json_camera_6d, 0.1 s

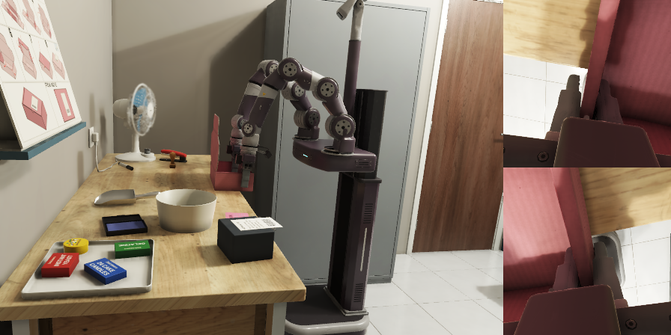R -81 15 1814, -13 97 18, -18 -20 96, 16. L -31 67 1595, -13 99 6, -17 -9 98, 17. Base. Camera 1281, 6 -98 -20
{"right": {"position": [-0.081, 0.015, 1.814], "rotation": [-0.975, -0.097, -0.199, -0.177, -0.200, 0.964], "gripper": 0.016}, "left": {"position": [-0.031, 0.067, 1.595], "rotation": [-0.976, -0.120, -0.183, -0.173, -0.086, 0.981], "gripper": 0.017}, "base": [0.000, 0.000, 0.000]}

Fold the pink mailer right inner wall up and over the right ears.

{"right": {"position": [-0.082, 0.018, 1.814], "rotation": [-0.972, -0.096, -0.213, -0.174, -0.310, 0.935], "gripper": 0.000}, "left": {"position": [-0.030, 0.070, 1.595], "rotation": [-0.980, -0.108, -0.165, -0.161, -0.043, 0.986], "gripper": 0.000}, "base": [0.000, 0.000, 0.000]}
